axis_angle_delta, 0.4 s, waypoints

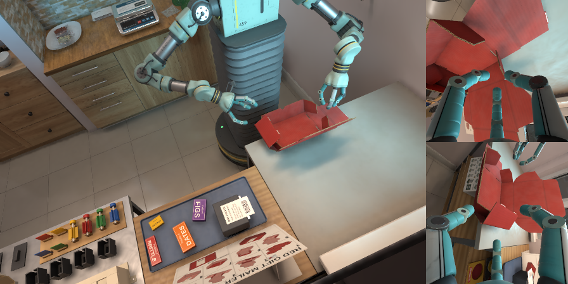R 400 -152 920, 49 73 -47, 84 -26 47, 91, tips 0 -54 147, 46 27 147, -46 27 147. L 517 183 916, 29 -29 -91, 18 95 -25, 32, tips 0 24 147, 20 -12 147, -21 -12 147. Base. Camera 1108 -426 1802, -57 6 -82, 32 93 -16

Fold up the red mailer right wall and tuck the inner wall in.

right position: -0.9 0.4 -3.7; rotation: 0.84 -0.12 -0.53 15.4; gripper: 9.5; thumb: 0.0 -0.2 0.0; index: 0.2 0.1 0.0; middle: -0.2 0.1 0.0
left position: 0.6 -0.5 -2.6; rotation: 0.49 -0.31 -0.82 9.5; gripper: 3.2; thumb: 0.0 0.0 0.0; index: 0.0 0.0 0.0; middle: 0.0 0.0 0.0
